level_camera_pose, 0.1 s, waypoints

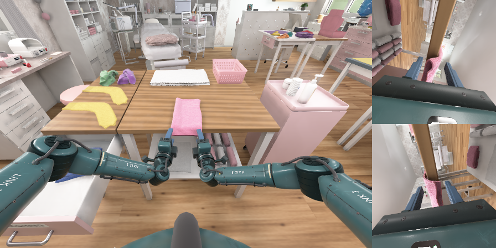R 61 495 495, -13 3 99, 2 100 -3, 55. L -69 487 492, 13 5 99, -2 -100 5, 55. Base. Head 0 40. Camera 1281, 0 64 77, 100 0 0
R515624374487503599502600497055 L483622373513505599498400505055 B500500500 E500500

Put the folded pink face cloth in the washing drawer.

R515624379487504599502600496055 L483622378513505599498400505055 E498500
